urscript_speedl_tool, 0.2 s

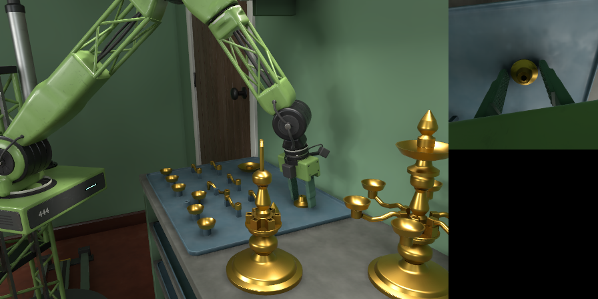R 204 398 903, 15 98 9, 53 0 -85, 55. Base. Camera 1170, -1 25 97, 100 5 0

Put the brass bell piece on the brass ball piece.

speedl(in_tool([-0.001, 0.002, 0.011, 0.00, 0.00, 0.00]), a=5)
rq_move(120)
set_base([0.000, 0.000, 0.00])
